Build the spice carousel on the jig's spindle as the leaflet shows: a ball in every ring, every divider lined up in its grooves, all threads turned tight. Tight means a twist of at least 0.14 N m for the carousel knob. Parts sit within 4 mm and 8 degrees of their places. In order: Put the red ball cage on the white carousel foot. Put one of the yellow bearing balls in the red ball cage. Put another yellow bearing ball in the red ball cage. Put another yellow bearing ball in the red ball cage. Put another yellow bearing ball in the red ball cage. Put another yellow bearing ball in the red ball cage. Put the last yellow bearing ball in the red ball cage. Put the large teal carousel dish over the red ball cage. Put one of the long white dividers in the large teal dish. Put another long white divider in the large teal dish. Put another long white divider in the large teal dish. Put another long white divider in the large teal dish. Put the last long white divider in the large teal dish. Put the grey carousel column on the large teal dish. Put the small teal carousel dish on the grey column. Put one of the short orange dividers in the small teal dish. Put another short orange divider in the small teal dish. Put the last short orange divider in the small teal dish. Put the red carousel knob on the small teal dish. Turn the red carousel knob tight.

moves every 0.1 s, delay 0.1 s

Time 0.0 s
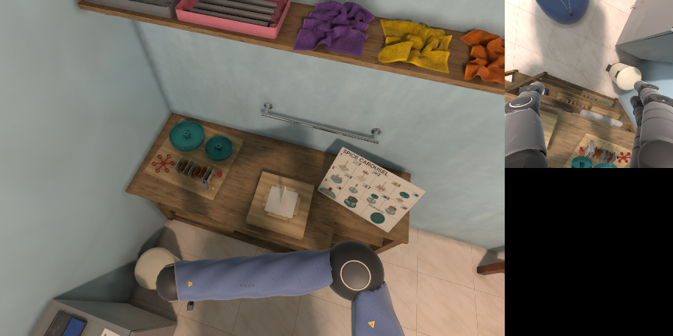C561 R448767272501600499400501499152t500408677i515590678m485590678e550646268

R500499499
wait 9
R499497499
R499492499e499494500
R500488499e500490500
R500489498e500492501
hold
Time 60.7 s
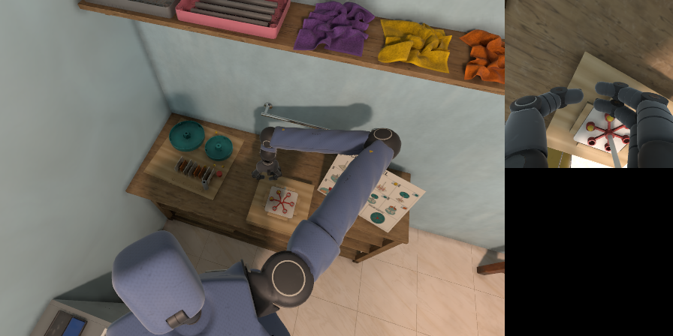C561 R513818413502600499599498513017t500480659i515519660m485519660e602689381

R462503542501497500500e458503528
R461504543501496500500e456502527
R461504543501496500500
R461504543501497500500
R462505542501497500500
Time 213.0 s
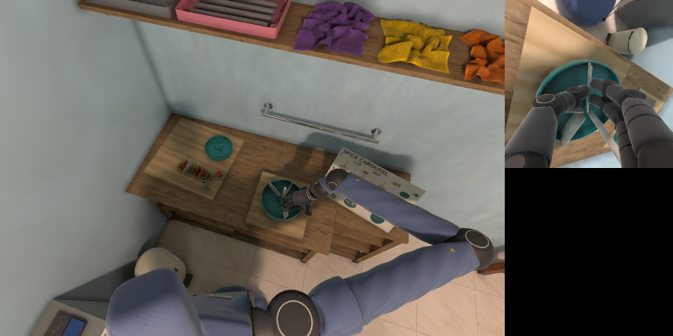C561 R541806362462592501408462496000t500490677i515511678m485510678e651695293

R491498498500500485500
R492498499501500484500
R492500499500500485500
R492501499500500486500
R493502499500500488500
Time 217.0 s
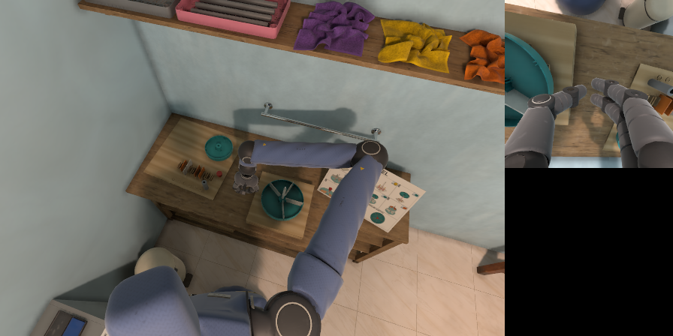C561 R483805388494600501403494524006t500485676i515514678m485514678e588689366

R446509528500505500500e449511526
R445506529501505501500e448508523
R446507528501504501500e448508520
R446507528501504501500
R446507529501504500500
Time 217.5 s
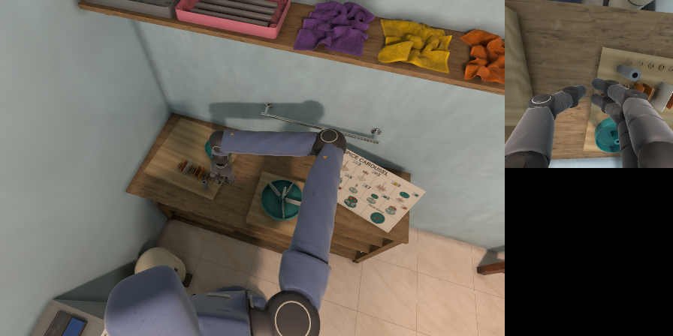C561 R453810404494600501406494533007t500485676i515514678m485514678e558693379

R446507529501504500500
R445507530502504500500e444508509
R447506530502503500500e442506507
R446505530501502500500e439504504
R448505530e437495501
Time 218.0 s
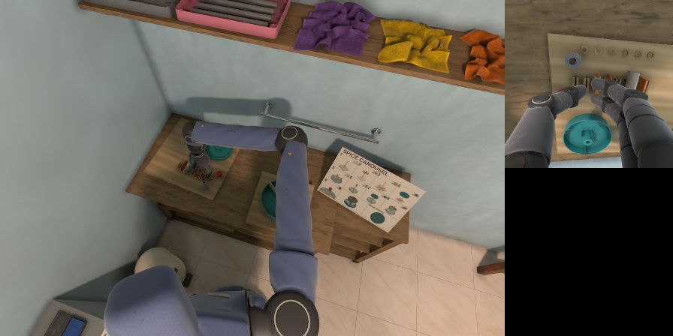C561 R424814421495600501408495539007t500485676i515514678m485514678e525697384

R451506529e438495498
R458507526e445503496
R468509520e457511495
R483511511e475511496
R494512504
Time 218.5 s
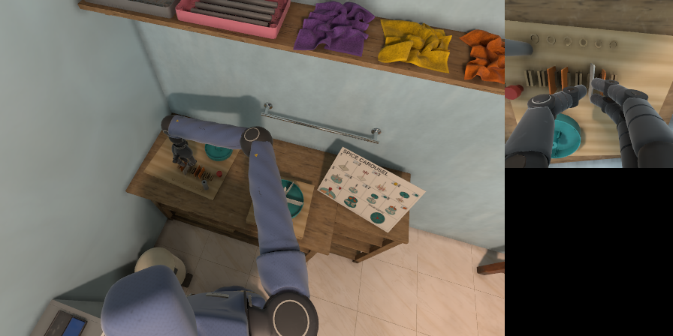C561 R404820433495600501408495539007t500485676i515514678m485514678e499698382

R500507501
hold
hold
hold
hold
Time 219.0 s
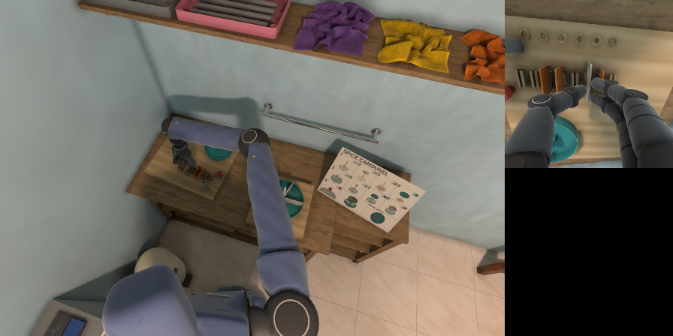C561 R404822433495600502408494539007t500485676i515514678m485514678e498699382

hold
hold
R500499499
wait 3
R499506499500501500500
R498512500
R498514500
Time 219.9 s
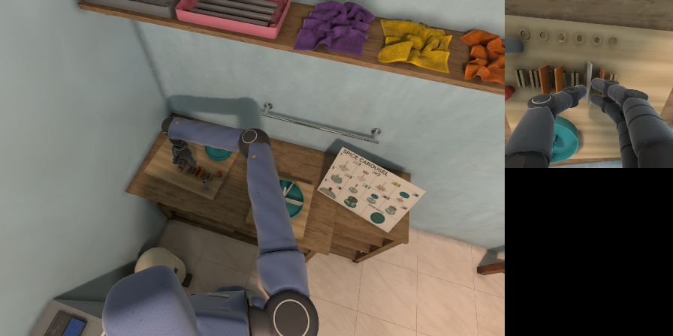C561 R404824433495600502408494540007t500485676i515514678m485514678e498701382

R498510500
hold
Ri500501500m500501500
hold
R499500499i500502500
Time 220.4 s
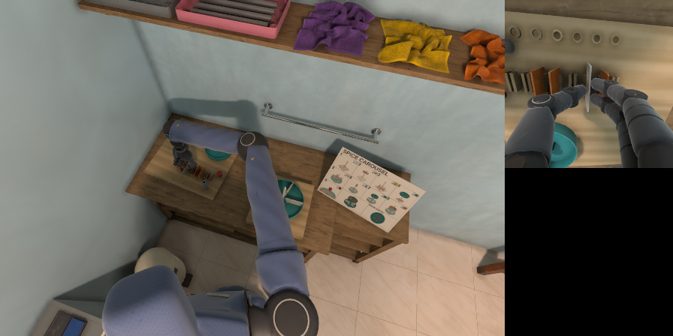C561 R404827434495600502408494540006t500485676i515513678m485513678e497703382

Rm500502500
Rt500504500i500497500m500497500
Rt500505500m500496500
Ri500496500
Rt500501500i500501500m500501500
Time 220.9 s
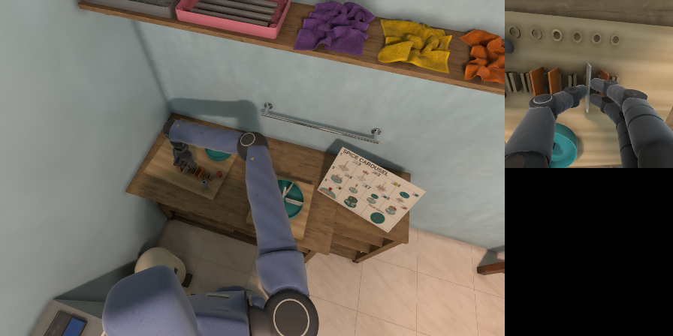C561 R404828434495600502408494540001t500488677i515511678m485511678e497703382

Rt500504498i500498499m500498499
Rt500508496i500494497m500494497
Rt500511495i500491497m500491497
Ri500492497
Rm500492497
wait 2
R500488499
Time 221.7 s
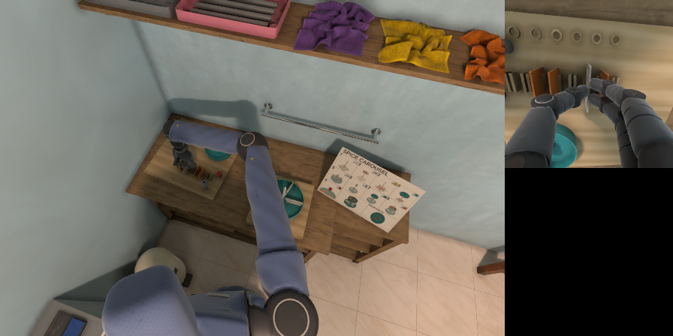C561 R404828434495600502408494540000t500489676i515510677m485510678e497703382

R503477498501501500500
R516470492500503499500e518482504
R530469486499506498500e528480506
R542471483498509497500e535471505
R549475481497511496500e538471503
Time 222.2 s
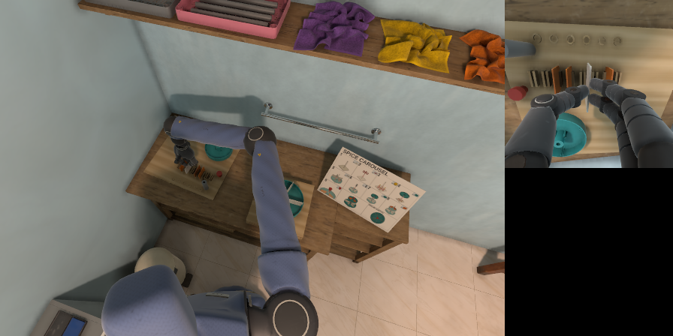C561 R413815430496600503411496545000t500489676i515510677m485510678e511692384

R551478479497511496500e535467500
R551482478496511495500e535472499
R552483478496511495500e534473497
R553487477495511495500e531474496
R553490477495511495500e532482495
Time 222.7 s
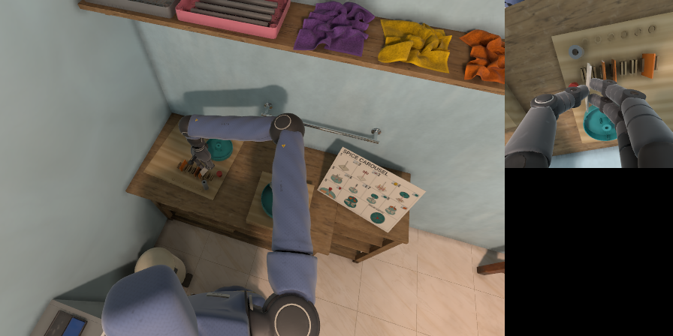C561 R441805419504600498422504563000t500489676i515510677m485510678e532675383

R553490477495512495500e537489494
R553495476494512495500e533492494
R552496476494511495500e529482492
R552496476494511495500e531486491
R552497475493512495500e535498491
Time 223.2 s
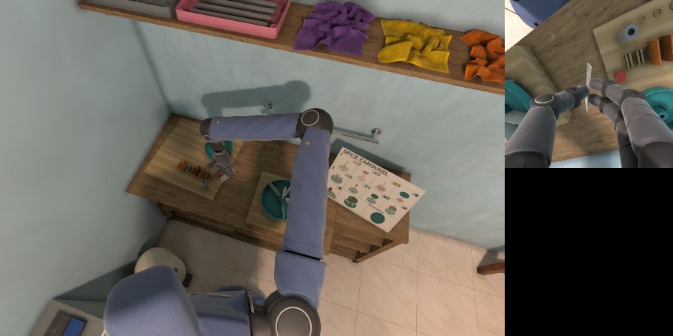C561 R470802406510599488438516577000t500489676i515510677m485510678e552666378

R553496474493512495500e539503490
R554496473494511495500e540502488
R552495472494511496500e543501485
R551494470494511497500e543502483
R549494470494511497500e544502481
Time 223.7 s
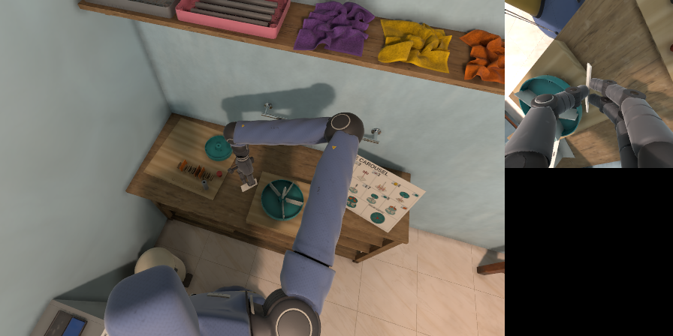C561 R498800391513596476456528586000t500489676i515510677m485510678e576666370

R546495471495510497500e537494481
R538499475495509498500e525488484
R530502480496507498500e521493487
R517508488497504499500
R507510495
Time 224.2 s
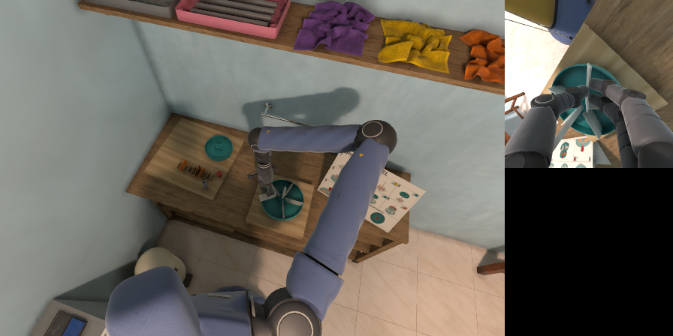C561 R518800378511594467471535589000t500489676i515510677m485510678e591664361

R501507498
R499502499500500499500
hold
hold
hold
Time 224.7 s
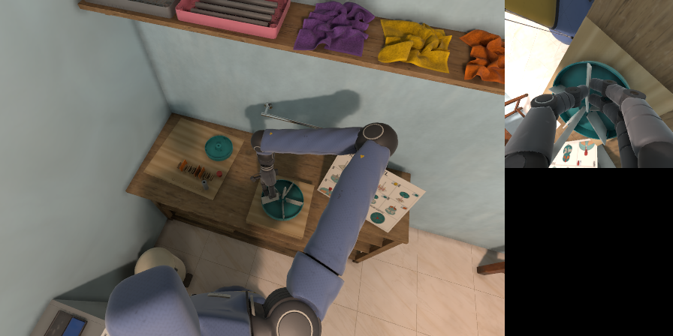C561 R519803378512593466472536589000t500489676i515510677m485510678e590665362

hold
hold
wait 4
R499499498
R499501498499499499500
R499503499
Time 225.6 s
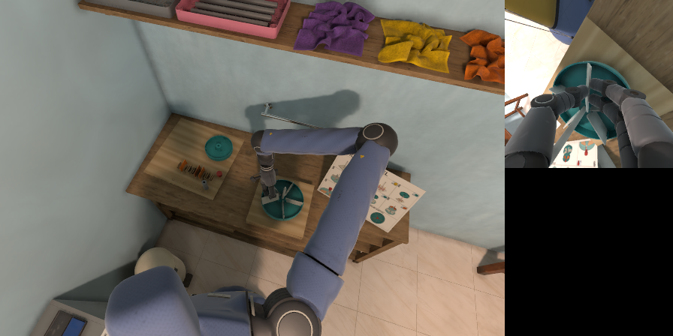C561 R519803377512593465472537588000t500489676i515510677m485510678e590665362

R499503499499499499500
R500502499
R499501499502500500500
R500499497506500502500
R501497494511500503500
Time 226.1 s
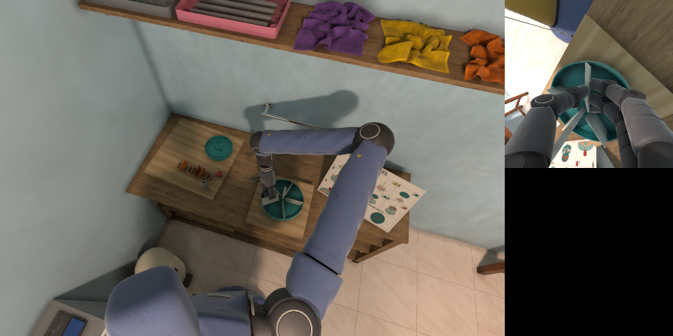C561 R520805377512594468471535589000t500489676i515509677m485510678e591666362

R502497493514500504500
R502498492514500505500e531499479
R501498492514500505500e532502478
R501499492514500505500m500490496e534514477
R501501492514500505500e535523476
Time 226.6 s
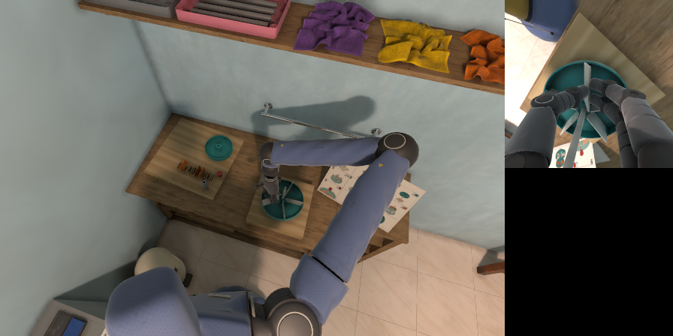C561 R521804374504600493469508595000t500489676i515509677m485511678e607667351

R502502493513500505500e533521476
R499499500498500499500e498499502
R498499502493500497500
hold
hold
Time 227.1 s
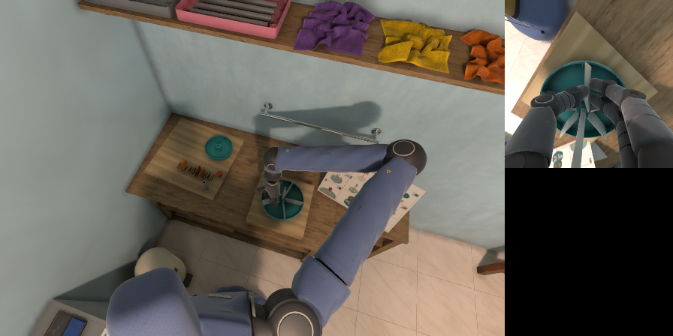C561 R520804374503600496468505595000t500489676i515509677m485510678e609669349

hold
hold
hold
hold
R499500499
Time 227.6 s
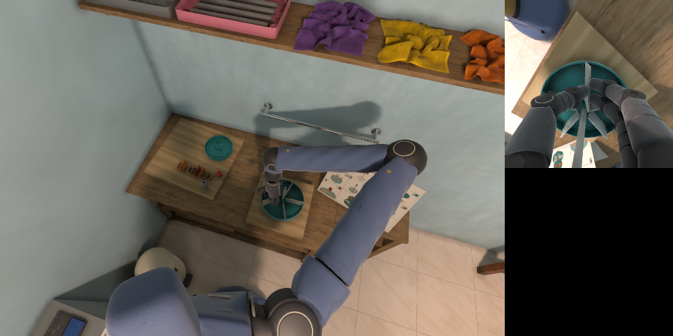C561 R521804374503600496468504595000t500489676i515509677m485510678e609669349

hold
hold
hold
hold
R499498499
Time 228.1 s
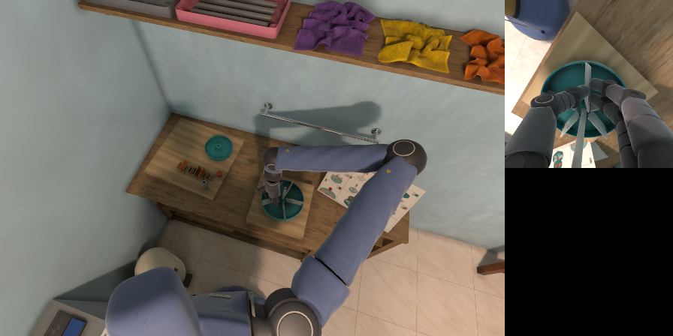C561 R521804374503600496468504595000t500489676i515509677m485510678e609669349

R499495499
R499493499
R499493499
R499495499
hold
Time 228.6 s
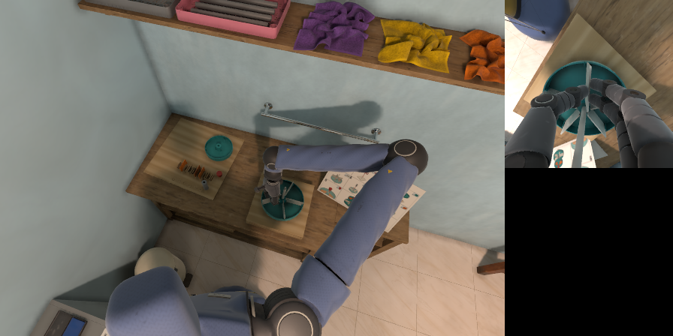C561 R521802374503600496468505595000t500489676i515510677m485510678e610668349

hold
R499500501495499498500
R498501503489498496500
R495501505484498494500
R495502505483498493500e458499529
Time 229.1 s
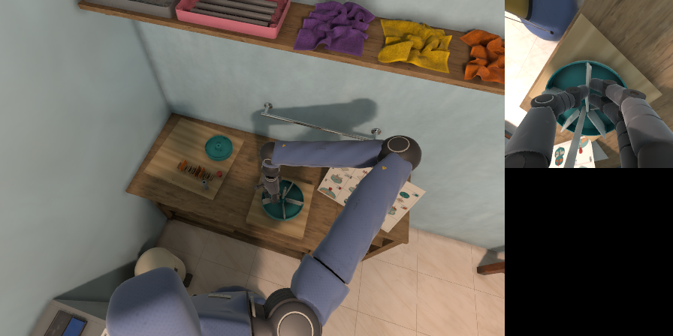C561 R520802375508598482467519592000t500489676i515510677m485510678e601667355

R496502504486498494500
R497500502491499496500
R499499500496499497500
R500498499
R500498499499500499500
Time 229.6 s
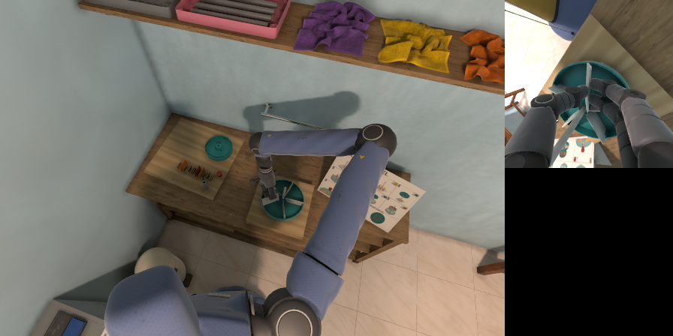C561 R520803376515594468467535587000t500489676i515510677m485510678e590667362

R499499499
R498499499500500500500
R499499499
hold
hold
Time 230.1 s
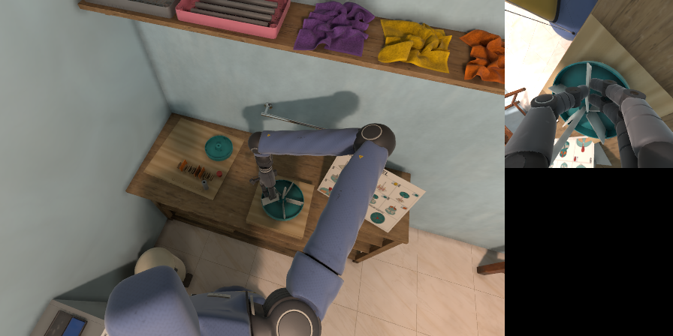C561 R520803376515593467467536587000t500489676i515510677m485510678e590667363

hold
R500499499500501500500
R501501500500502499500
R501503500500502499500
R500504500
R500503499501500500500
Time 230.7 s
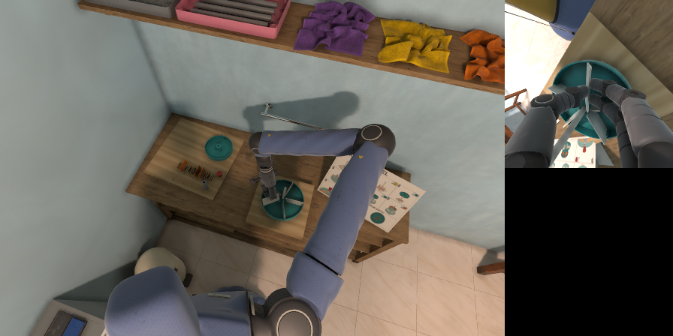C561 R520804377515593467469536588000t500489676i515510677m485510678e590668363

R499501499502500501500
R500499497506500502500
R501497494510500503500
R502496492514500505500
R502497492515500506500e532499477
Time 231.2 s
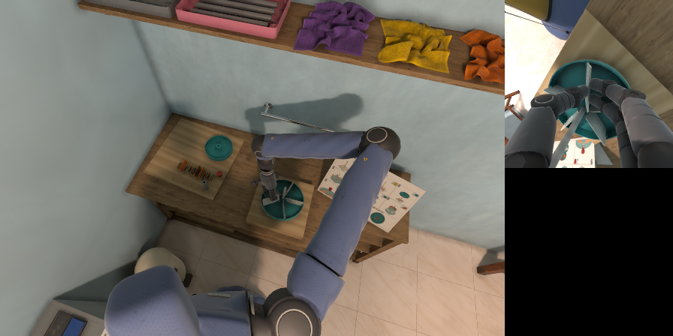C561 R521805376512597477468526591000t500489676i515510677m485510678e599668357

R502498492514500506500
R501498492514500505500
R501500492513500505500
R501501493513500506500e532518475
R501502494512500506500e534527473
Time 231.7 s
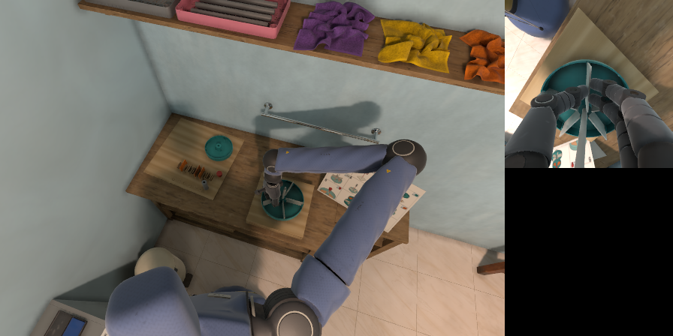C561 R522805373502600503467498594000t500489676i515510677m485510678e614671345

R501502496508501503500t500509496m500490495e523522482
R501504498503501501500
R498504500500501500500
R498504500500501500500
R499504499500501500500
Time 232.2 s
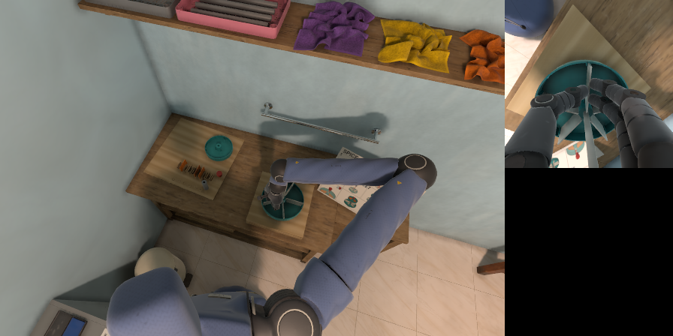C561 R522808372498599512468488594000t500489676i515510677m485509677e618677342

R500503498500501500500
R500501499
R499500499
R499499499
hold
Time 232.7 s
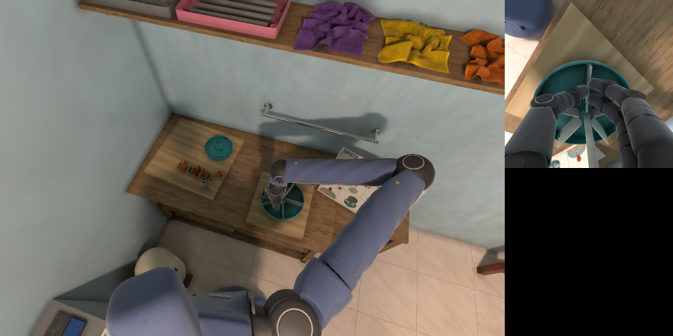C561 R522810372498599512469488594000t500489676i515510677m485509677e619678342

hold
hold
hold
Rt500509497m500492497
Rt500504499i500496499m500496499
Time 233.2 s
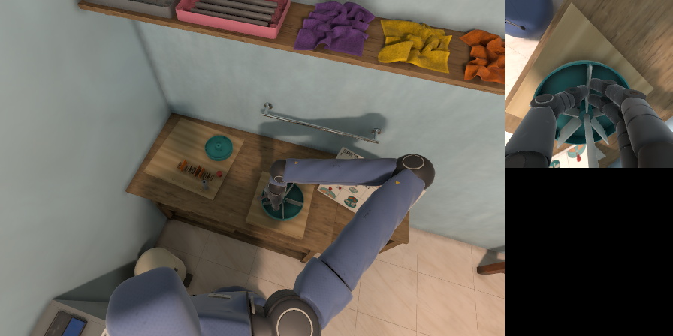C561 R522809372498599512469488594000t500489676i515510677m485509677e619678342

Rt500499500i500501500m500501500
Rt500498500i500502500m500501500
Rt500497499i500503499m500503499
Rt500497500i500504500m500503500
Ri500503500m500503500
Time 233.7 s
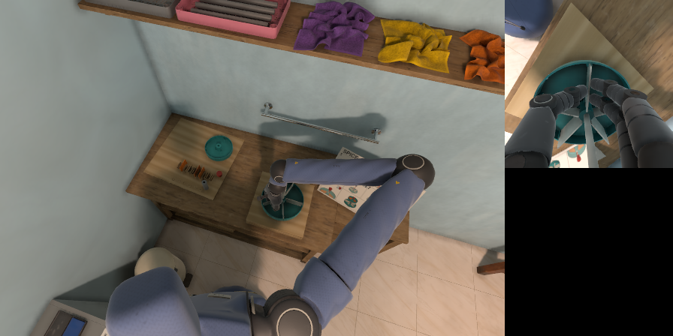C561 R522809372498599512469488594003t500486676i515512677m485511677e619678342

Rt500498500m500503500
Rt500498500i500502500
Rm500502500
Rm500502501
Ri500501501
hold
Rt500498500i500501500m500501500
R499492499t500490500i500509500m500510500
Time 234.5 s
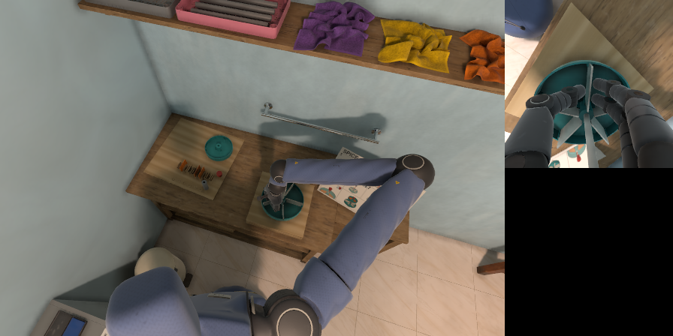C561 R522809372498599512469488594011t500483676i515516678m485516678e619678342

R499483499t500488500i500511500m500511500
R490477502500498500500t500491500
R476477506499495500500m500505500e484485513
R461483512499491499500e469486527
R452494515498488499500e459493534
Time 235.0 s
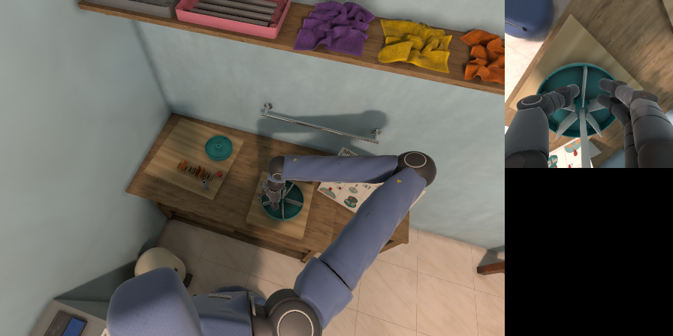C561 R516800374497599511464488593033t500471676i515527678m485527678e611672348

R448502516498486499500e455499535
R448503516499484500500e456501531
R450504515499484500500e457502528
R450505514499484500500e454505527
R450507514499483500500e455505524
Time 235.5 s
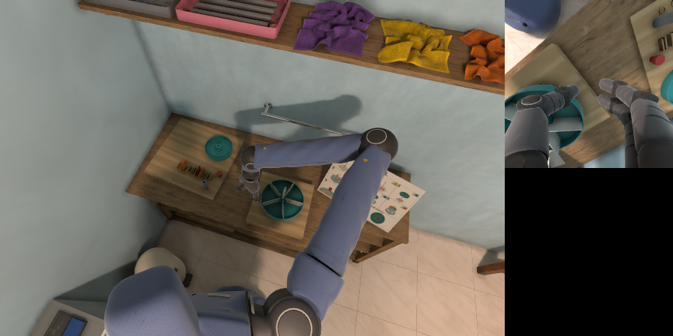C561 R489802384497600507440492580034t500471676i515527678m485528678e585671366

R450508516499482500500e454505522
R450507516499482499500
R451506515500483499500
R450506514500483499500e450505517
R450505514499483499500e450502514
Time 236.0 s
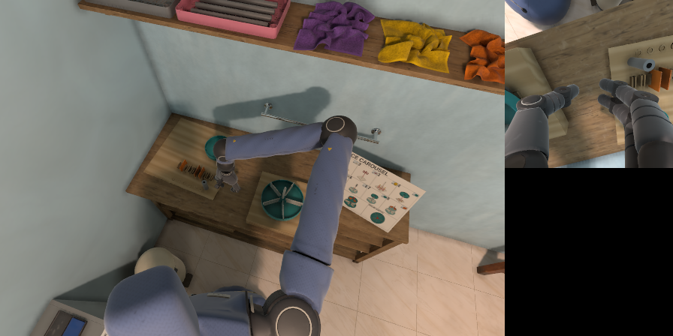C561 R462807393497600503417496556034t500471676i515527678m485528678e557673378

R450503515500483499500e448502512
R452502514500484499500e451503509
R457501513500487499500e455504507
R466506509500490500500e464508505
R477508506500493500500
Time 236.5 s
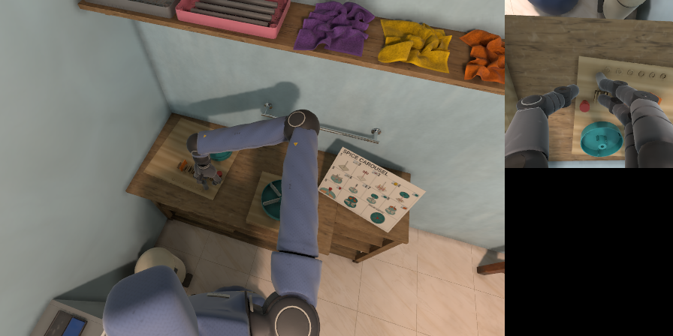C561 R437809401499600500405499530034t500471676i515527678m485528678e531674382

R489510502
R497507500
R500503500
R499500499
hold
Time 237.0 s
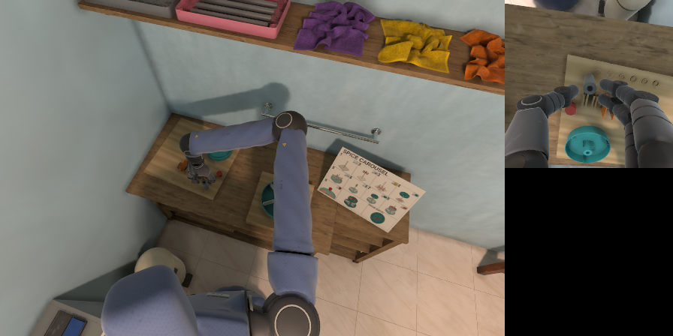C561 R433813402499600500404499526034t500471676i515527678m485528678e528676383

hold
hold
R500499499
hold
hold
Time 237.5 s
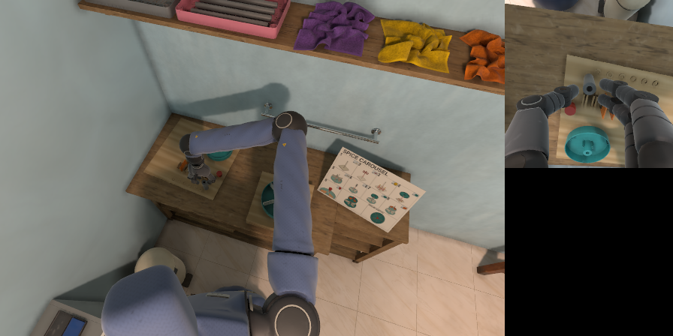C561 R433813402498600500404499526034t500471676i515527678m485528678e528676383

R499500499
R500504500501499500500
R501509502
R501513502
R501515501
R500512499
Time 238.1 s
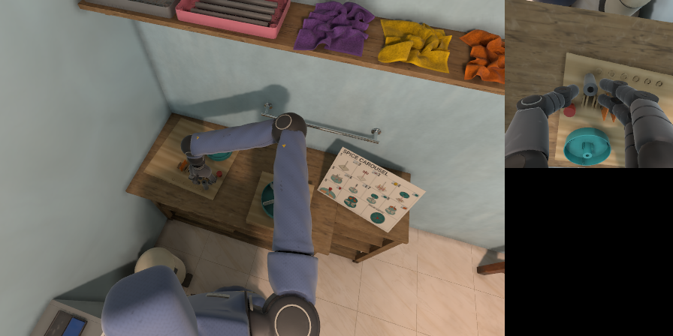C561 R433818403499600501403498526034t500471676i515527678m485528678e527680383

R499508499e496505500
R499504499e496501500
Re499502500
hold
hold
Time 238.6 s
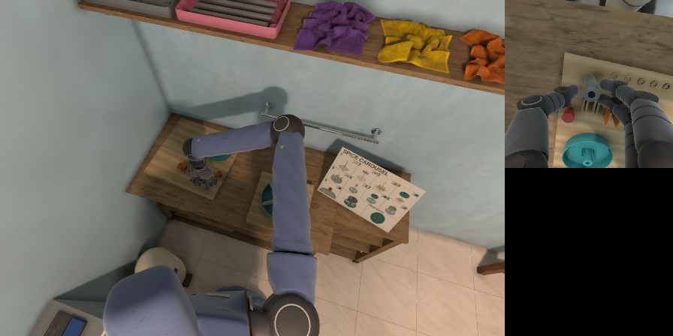C561 R433822403498600501403498526034t500471676i515527678m485528678e527681383

Rt500504500i500495500m500496500
Rm500495500
Rt500504500i500494500m500495500
Rt500504500i500494500m500495500
Rt500504500i500494500m500495500
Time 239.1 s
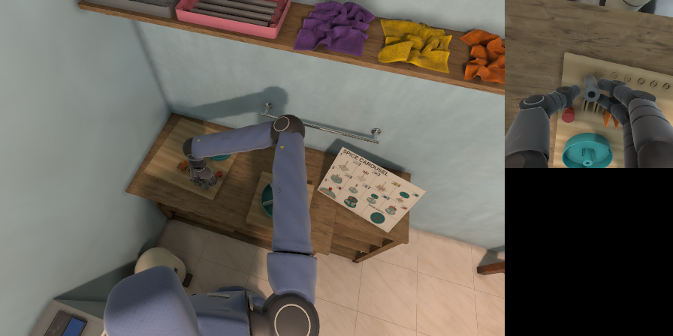C561 R433822403498600501403498526025t500475676i515522678m485523678e527681383

Rt500504500i500494500m500495500
Rt500499500i500499500m500495500
Rt500502499i500497499m500498499
Rt500507498i500494498m500496498
Rt500512496i500492497m500494497
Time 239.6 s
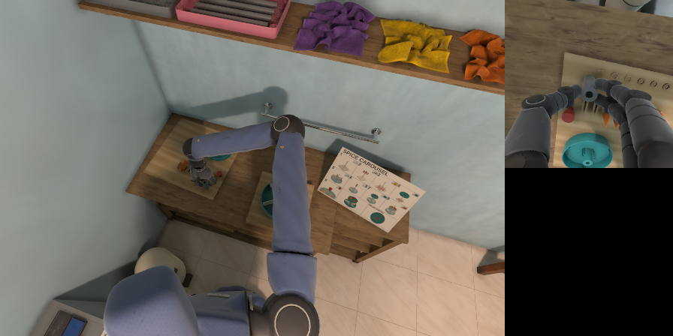C561 R433822403498600501403498525019t500477677i515518679m485519678e527681383

Rt500509497i500494497m500495498
Ri500493497m500494498
Rt500508497
hold
Rt500509497i500492498
R499497499m500493498
